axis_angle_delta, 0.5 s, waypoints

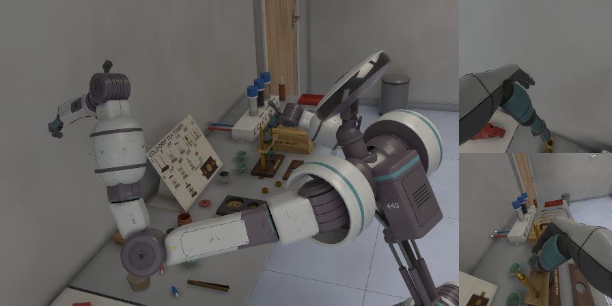R 862 -415 206, 67 22 -71, 32 -95 0, 0, tips 22 44 153, 25 72 155, 9 56 78. L 755 506 603, 54 -33 -77, -53 -85 0, 119, tips 21 14 152, 30 -130 154, 6 -130 154. Base. Camera -566 1073 1189, 67 -58 -47, -69 -72 -8

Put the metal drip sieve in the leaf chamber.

right position: 0.0 0.0 -0.2; rotation: 0.53 -0.83 -0.18 0.1; gripper: 0.2; thumb: 0.1 -0.2 0.0; index: -0.1 0.2 0.0; middle: 0.0 0.0 0.0
left position: 0.0 0.0 0.0; thumb: 0.0 0.0 0.0; index: 0.0 0.0 0.0; middle: 0.0 0.0 0.0
base: 0.0 0.0 0.0
